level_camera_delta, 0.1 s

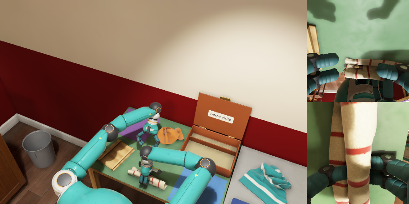R -29 1324 848, 0 100 1, -40 0 -92, 11, tips 0 -15 129, 12 13 130, -12 13 130. L -34 1257 1021, -21 86 -47, 91 -1 -42, 47, tips 0 32 129, 12 -32 131, -12 -32 131. Base. Camera 1336, 0 66 75, 100 0 0

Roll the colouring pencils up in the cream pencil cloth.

R502500504500500500519t500488501i500514500m500514500 L500500500500500500501t500500500i500499500m500500500
